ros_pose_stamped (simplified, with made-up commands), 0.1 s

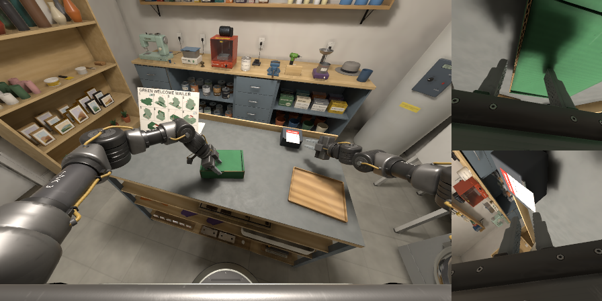R 717 -447 129, 80 36 -48, -54 12 -83, 20. L 593 34 82, 4 -47 -88, 100 1 4, 58. Base. Head 0 47. Camera 130 0 702, 68 0 -73, 0 -100 0
right_pose: {position: {x: 0.7166, y: -0.4468, z: 0.1294}, orientation: {x: -0.633, y: 0.581, z: -0.202, w: 0.471}}
right_gripper: {position: 0.0202}
left_pose: {position: {x: 0.5933, y: 0.0337, z: 0.0820}, orientation: {x: 0.686, y: 0.685, z: -0.159, w: 0.187}}
left_gripper: {position: 0.0585}
base: {forward: 0.0000, left: 0.0000, turn_left: 0.000}
head: {pan: 0.000, tilt: 0.820}

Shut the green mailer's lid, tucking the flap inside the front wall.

right_pose: {position: {x: 0.7190, y: -0.4526, z: 0.1289}, orientation: {x: -0.618, y: 0.594, z: -0.193, w: 0.477}}
left_pose: {position: {x: 0.5935, y: 0.0335, z: 0.0810}, orientation: {x: 0.687, y: 0.685, z: -0.158, w: 0.186}}
left_gripper: {position: 0.0582}
base: {forward: 0.0002, left: 0.0000, turn_left: 0.000}
